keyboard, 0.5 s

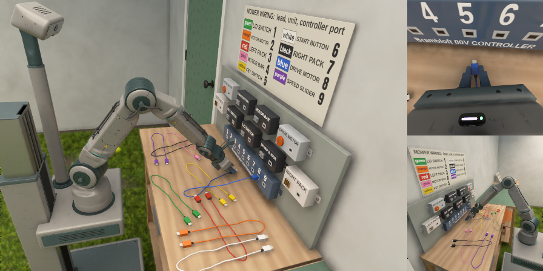R 185 723 999, 60 75 30, 46 -1 -89, 17. Base. Camera 1562, 4 48 88, 100 -7 0

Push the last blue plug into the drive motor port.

> a19 r80 s11 x17
